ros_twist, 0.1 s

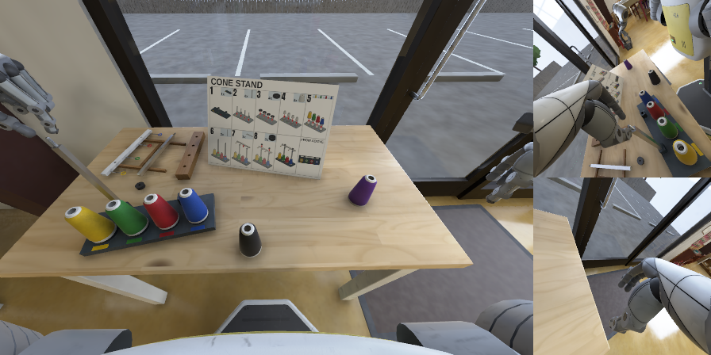R 364 -498 179, -1 0 -100, 64 -77 0, 60, tips 12 12 134, 26 89 136, 7 89 135, -11 43 71. L 413 400 301, 2 -6 -100, -22 97 -6, 9, tips 16 -32 134, 17 -69 136, 7 -47 79, -11 -43 71. Base. Camera 131 -1 475, 67 -1 -74, -2 -100 0

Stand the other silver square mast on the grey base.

right_twist: {linear: {x: 0.000, y: 0.000, z: 0.000}, angular: {x: 0.00, y: 0.00, z: 0.00}}
right_gripper: {position: 0.061}
right_thumb: {thumb_x: 0.000, thumb_y: 0.000, thumb_z: 0.000}
right_index: {index_x: 0.000, index_y: 0.000, index_z: 0.000}
right_middle: {middle_x: 0.000, middle_y: 0.000, middle_z: 0.000}
right_ring: {ring_x: 0.000, ring_y: 0.000, ring_z: 0.000}
left_twist: {linear: {x: 0.002, y: 0.004, z: 0.123}, angular: {x: 0.00, y: 0.00, z: 0.00}}
left_gripper: {position: 0.009}
left_thumb: {thumb_x: 0.000, thumb_y: 0.000, thumb_z: 0.000}
left_index: {index_x: 0.000, index_y: 0.000, index_z: 0.000}
left_middle: {middle_x: 0.000, middle_y: 0.000, middle_z: 0.000}
left_ring: {ring_x: 0.000, ring_y: 0.000, ring_z: 0.000}
cmd_vel: {linear: {x: 0.000, y: 0.000}, angular: {z: 0.00}}
